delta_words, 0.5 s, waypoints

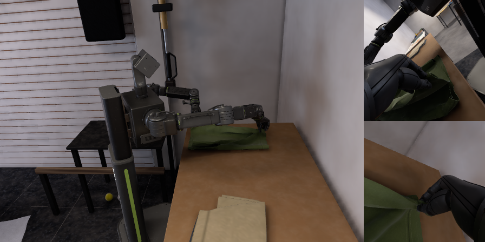R 414 818 1506, 3 100 3, 69 -4 73, 1, tips 11 30 105, 15 44 105, 4 45 106, -11 39 103, -24 40 92. L 19 806 1662, 0 93 -37, 1 37 93, 0, tips 12 -34 106, 17 -46 106, 4 -43 106, -11 -38 103, -23 -40 92. Base. Camera 888, -3 43 90, 100 8 0

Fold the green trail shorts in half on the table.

R left 3 near 8 tipnear 1 ccw 3 tipleft 1 close 1t505527488i502487494m500492496r500500500l500501500 L left 2 down 2 near 2 tipnear 5 ccw 4t503471487i499517493m500509495r500499500l500499500
